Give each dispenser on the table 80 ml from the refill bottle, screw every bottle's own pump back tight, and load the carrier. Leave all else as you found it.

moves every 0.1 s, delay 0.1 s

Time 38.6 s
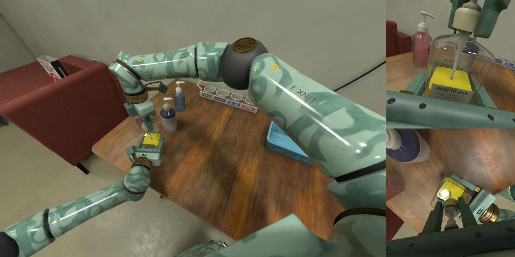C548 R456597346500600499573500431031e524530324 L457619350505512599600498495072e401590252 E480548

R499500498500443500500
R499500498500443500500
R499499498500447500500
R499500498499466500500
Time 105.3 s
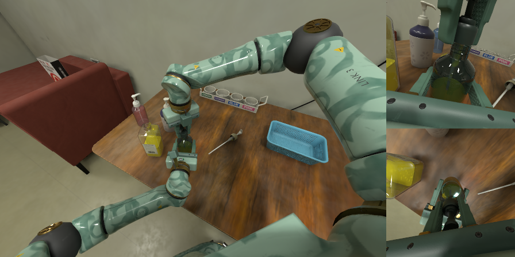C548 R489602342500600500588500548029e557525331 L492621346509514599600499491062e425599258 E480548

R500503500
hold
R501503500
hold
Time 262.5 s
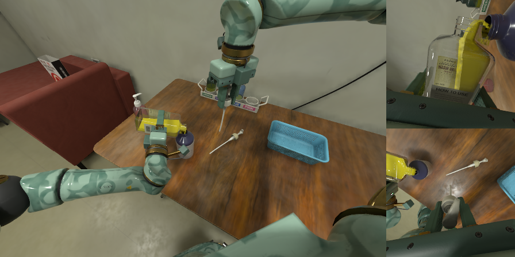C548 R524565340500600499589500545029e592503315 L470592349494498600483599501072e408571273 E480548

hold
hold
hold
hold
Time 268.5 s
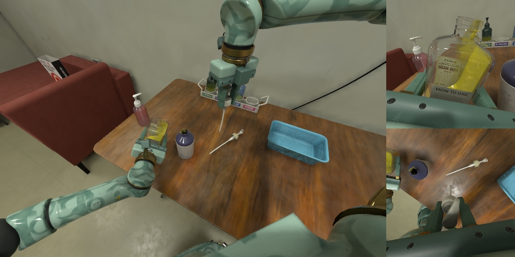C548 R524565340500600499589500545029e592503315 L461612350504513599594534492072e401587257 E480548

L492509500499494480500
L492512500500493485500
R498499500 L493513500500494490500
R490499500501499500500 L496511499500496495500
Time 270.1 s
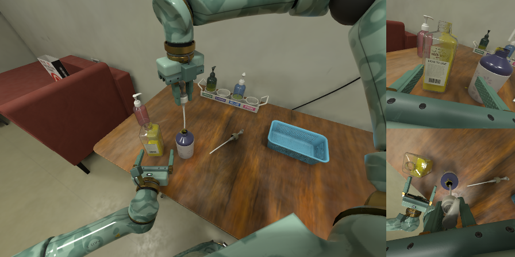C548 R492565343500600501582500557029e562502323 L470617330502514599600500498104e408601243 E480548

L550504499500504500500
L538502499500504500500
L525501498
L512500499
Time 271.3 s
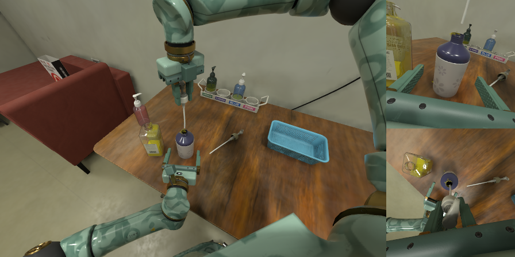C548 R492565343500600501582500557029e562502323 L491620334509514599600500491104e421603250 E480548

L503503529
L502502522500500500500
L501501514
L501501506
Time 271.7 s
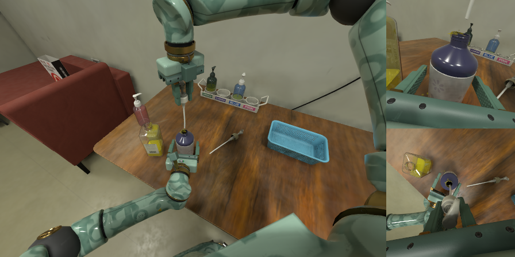C548 R492565343500600501582500557029e561502323 L492621346509514599600500491092e426600257 E480548

L500500502
hold
L500499500500500500474
hold
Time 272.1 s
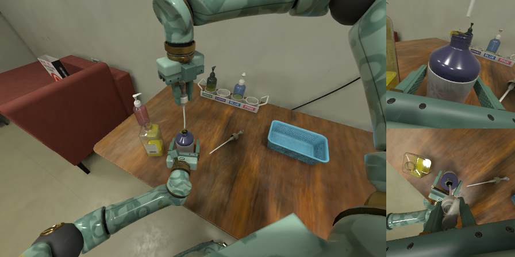C548 R492565343500600501582500557029e561502323 L492622347509514599600500491090e426600257 E480548

hold
hold
hold
hold
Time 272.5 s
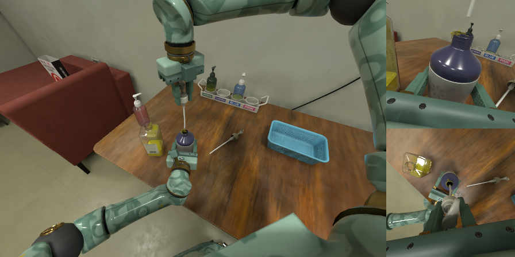C548 R492565343500600501582500557029e562502323 L492622347509514599600500491072e426600257 E480548

R500503499
R499508499
R499517499499500500500
R499526499
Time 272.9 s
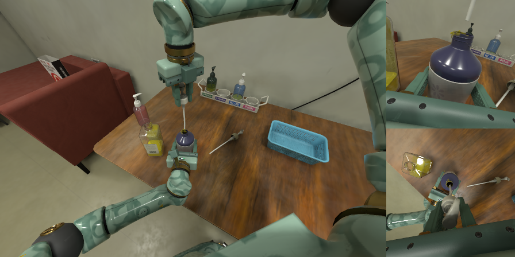C548 R492566343500600501582500557029e561502323 L492622347509514599600500491072e426600257 E480548

R500536499e495514507
R500541498e495518508
R500542498500500500500
R501539499
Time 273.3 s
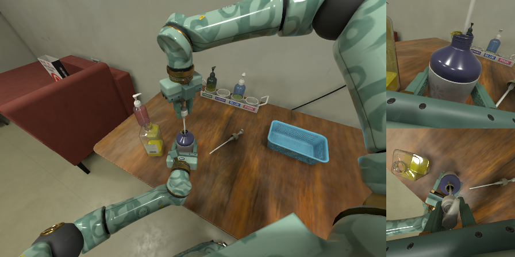C548 R491580343500600500582500557029e560509326 L492622347509514599600500491072e426600257 E480548

R501528499
R500519499
R500509499
hold
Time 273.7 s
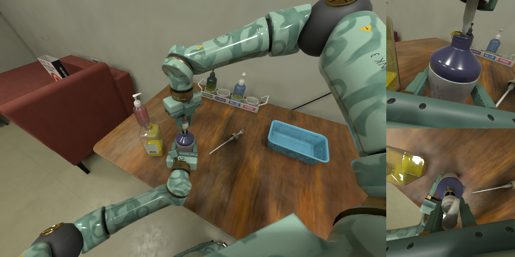C548 R491594342500600500582500557029e559516329 L492621347509514599600500491072e426600257 E480548

hold
hold
hold
R500500500
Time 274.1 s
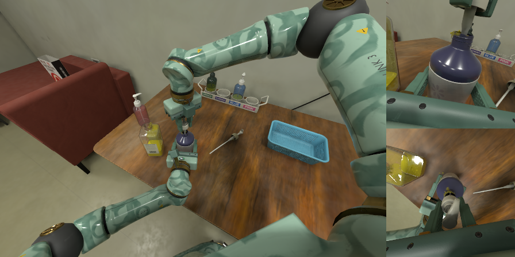C548 R491594342500600500582500557029e559516329 L492621347509514599600500491072e426600257 E480548

R500501501
R500503501501500500500
R500504501
R500505500
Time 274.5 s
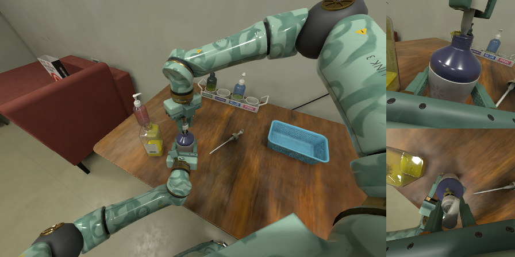C548 R491595343500600500582500557029e559517329 L492621347509514599600500491072e426600257 E480548

R500505500
R500505499
R500505499
R500505499
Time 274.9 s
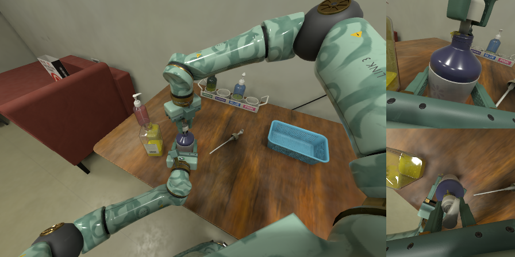C548 R491597343500600501582500557029e558518329 L492621347509514599600500491072e426600257 E480548

R500505500
R500505500
R500505499
R500505499
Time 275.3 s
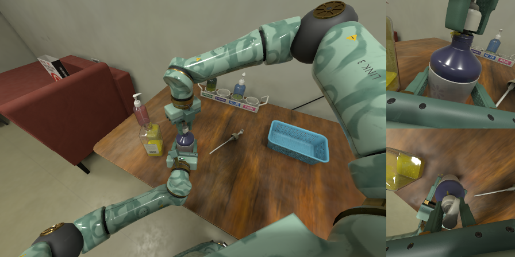C548 R491600343500600500582500557029e558519330 L492621347509514599600500491072e426600257 E480548

R501505499
R500499499
R501499500
hold
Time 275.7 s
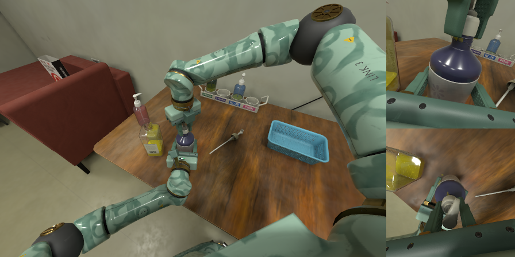C548 R491601343500600500582500557029e558520330 L492621347509514599600500491072e426600257 E480548

hold
hold
hold
hold
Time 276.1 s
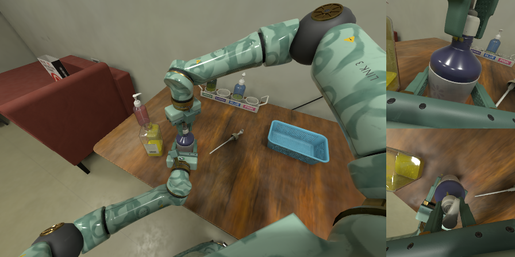C548 R491600343500600501582500557029e558520330 L492621347509514599600500491072e426600257 E480548

R501500500
R502501500
R502502500
R502502498
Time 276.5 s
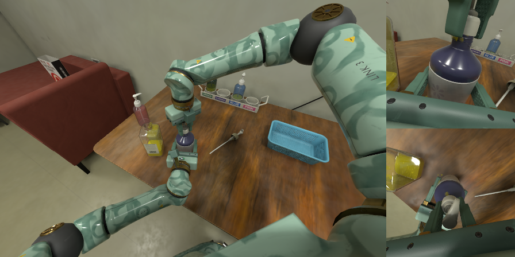C548 R491600343500600501582500557029e558520330 L492621347509514599600500491072e426600257 E480548

hold
R500502497
hold
R498502498
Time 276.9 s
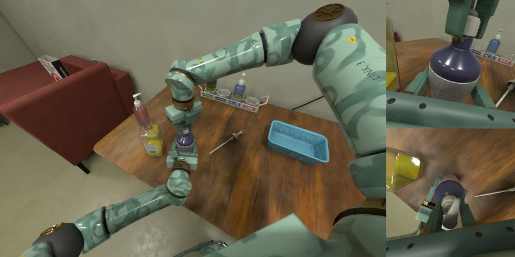C548 R491601343499600501582500557029e558520330 L492621347509513599600500491072e426600257 E480548

R498502500
R499502501
R500502502
R501502502
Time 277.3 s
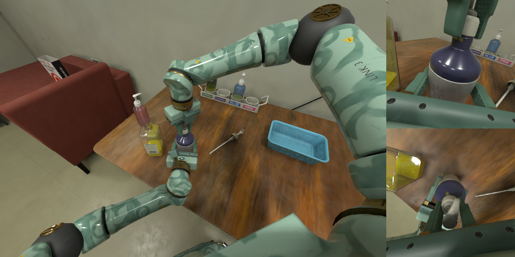C548 R491601343500600500582500557029e558520330 L492622347509514599600499491072e426600257 E480548

R502502501
R503502501
R503502500
R503502499
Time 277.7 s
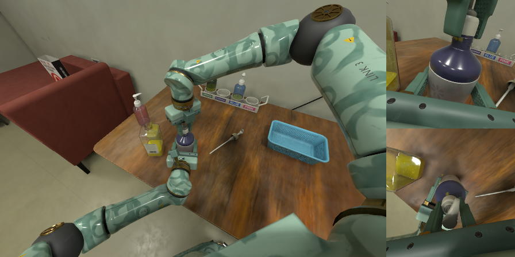C548 R491601343499600500582500557029e558520330 L493621347509514599600500491072e426600258 E480548

R502502498
R501502499
R500502500
hold
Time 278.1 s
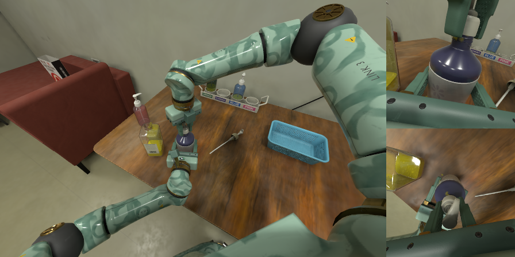C548 R491601343500600501582500557029e558520330 L492621347509514599600500491072e426600257 E480548

hold
hold
hold
R501503500
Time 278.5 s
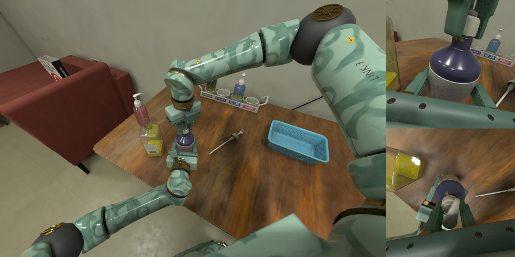C548 R491601343500600500582500557029e558520330 L492621347509514599600500491072e426600257 E480548

hold
R501503499
hold
R500503501
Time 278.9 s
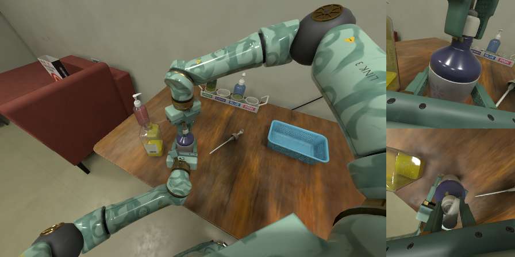C548 R491601343500600501582500557029e558520330 L492622347509514599600500491072e426600257 E480548

R501503501
R502503500
hold
R502503500
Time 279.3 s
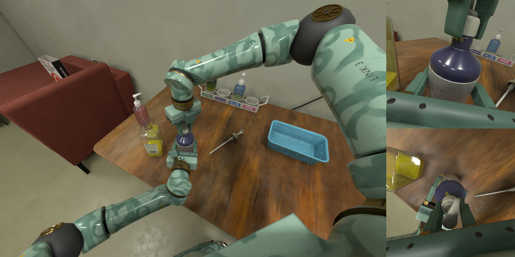C548 R491601343500600500582500557029e558520330 L492622347509514599600500491072e426600258 E480548

R502503500
R502503499
R502503498
R501503498
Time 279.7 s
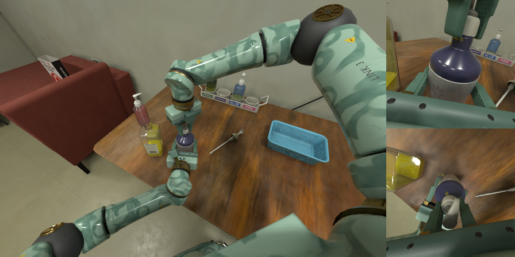C548 R491601343499600501582500557029e558520330 L492621347509514599600500491072e426600257 E480548

R500504499
R499503499
hold
hold
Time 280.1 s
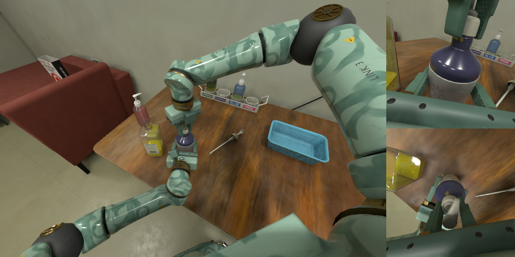C548 R491601343500600501582500557029e558520330 L492622347509514599600499491072e426600257 E480548

R499503500
hold
R499503501
R500503502
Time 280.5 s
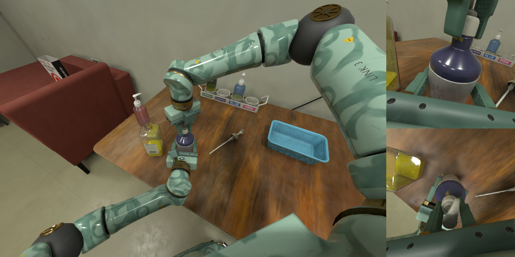C548 R491601343500600500582500557029e557520330 L492622347509514599600499491072e426600257 E480548

R501503502
R502503501
R503503502
R504503502
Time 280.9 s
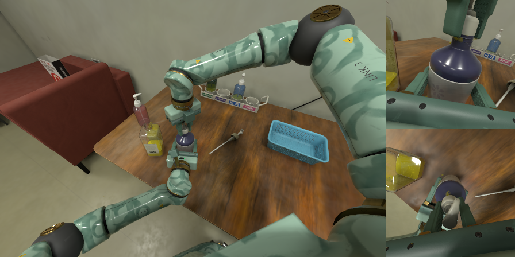C548 R491601343500600500582500557029e558520330 L492622347509514599600500491072e426600258 E480548

R504503501
hold
R504503500
R504503499
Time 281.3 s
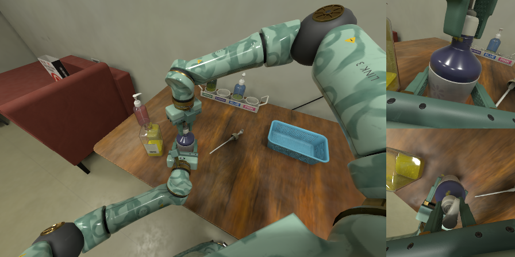C548 R491600343499600500582501557029e559520330 L493621347509514599600501491072e426600258 E480548

R504504499
R503504498
R502503497
R501503496
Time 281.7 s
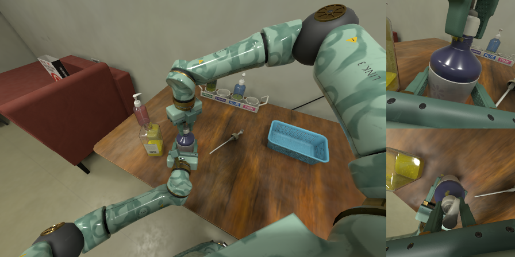C548 R492600343499600501582501557029e559520330 L493621347509513599600501491072e427600258 E480548

hold
R500504497
R499503497
R499503497
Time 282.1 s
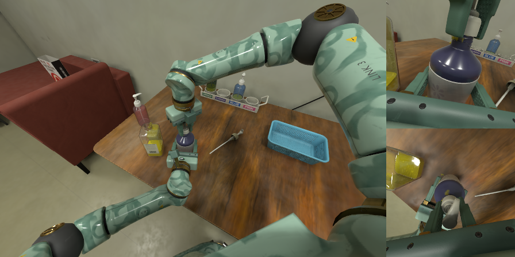C548 R492601343499600501582500557029e559520330 L492621347509513599600500491072e426600257 E480548

R498503497
R498503498
R499502500
hold
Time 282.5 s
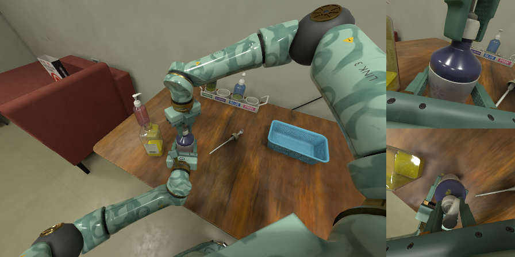C548 R491601342500600501582499557029e558520330 L492621347509514599600499491072e426600257 E480548

R501501499500500500500
R501502499500500499500
hold
R500502500501500499500
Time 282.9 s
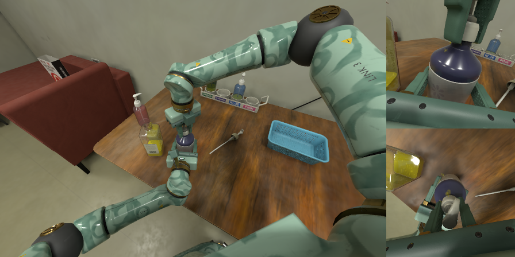C548 R491602342501600501582499557029e557520330 L492621347509514599600500491072e426600257 E480548

R500503500
R500504499
R500503499
R501503500501500499500
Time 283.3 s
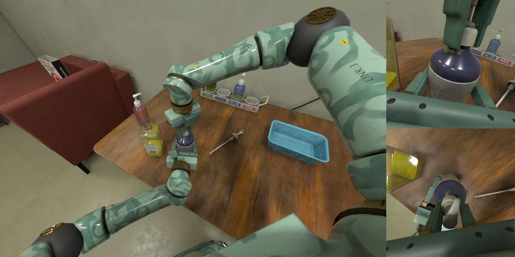C548 R491603342501600501582498557029e557521330 L492621347509514599600499491072e426600257 E480548

R500504500
hold
R501504500
R501504500500500500500
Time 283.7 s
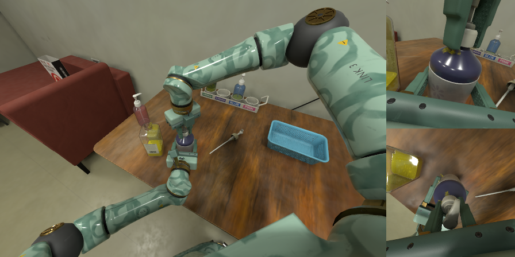C548 R491603342502600502582498557029e557521330 L492621347509514599600499491072e426600258 E480548

R501503500
R501503500500500500500
R500500500 L500500500
hold
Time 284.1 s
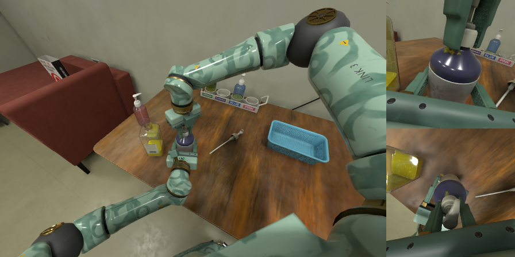C548 R491603342501600501582499557029e557521330 L492621347509514599600500491072e426600258 E480548

hold
hold
hold
R500500500500504500492
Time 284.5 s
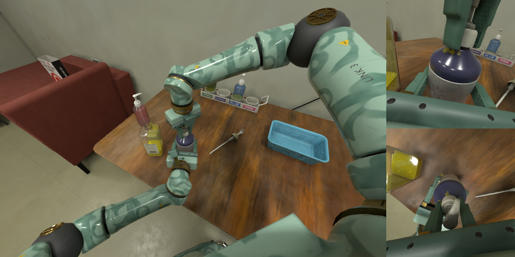C548 R491603342501600501582498557029e557521330 L492621347509514599600500491072e426600257 E480548

R500500500500523500500
R500500500501544500500
R500500500501555500500
R501500500502557500500
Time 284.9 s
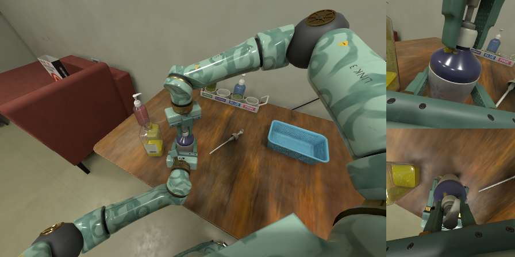C548 R491603342501600501598499519029e558522331 L492621347509514599600500491072e426600257 E480548

R501500500502558500500
R502500500501558499500
R502500500501558499500
R502500500501557499500
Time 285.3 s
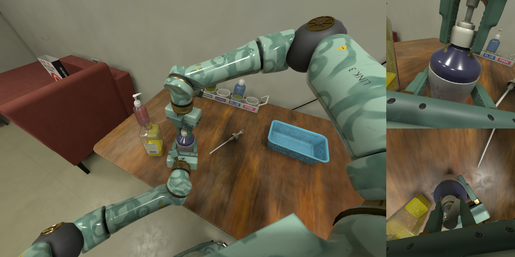C548 R491604342500600501586501448029e559524331 L493621347510514599600500490072e426600258 E480548

R502500500501557499500
R502500499501558499500
R503500499500558498500
R503500498500558499500
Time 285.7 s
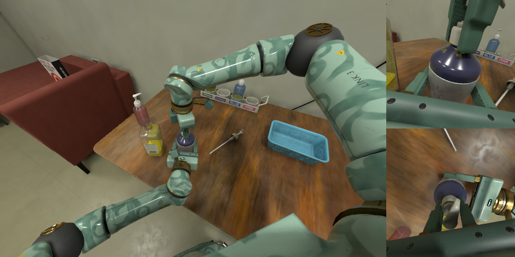C548 R491604342499600502519502402029e560527331 L493621347510513599600500490072e426600257 E480548

R502500498500558499500
R502500498500557499500
R502500498500558499500
R502500498500558499500
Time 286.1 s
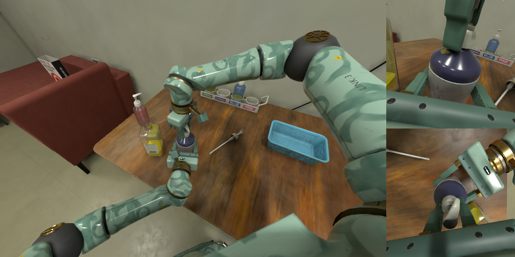C548 R491604343500600502432501426029e561531332 L493621347510513599600500490072e426600257 E480548

R502500497500557499500
R501500497500558499500e501504500
R501500497500558499500
R501500497499557500500
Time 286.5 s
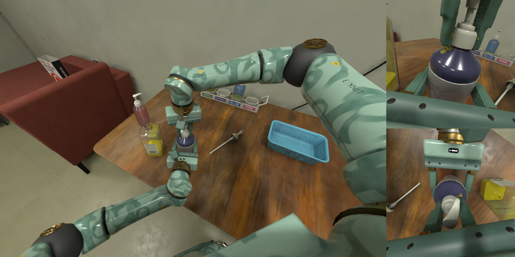C548 R491604343500600502400500490029e561533332 L493621347510513599600499490072e426600257 E480548

R501500497499557500500
R500500497499557500500
R500500497499557499500
R499500497499557500500
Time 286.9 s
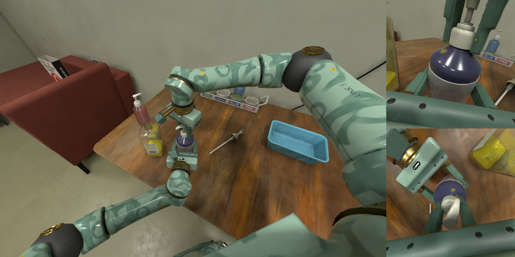C548 R491604343500600503426498567029e562537332 L492621347509514599600499491072e426600257 E480548

R500500497499558500500
R499500497499554500540
R499500498499534500540
R500500499499513499531
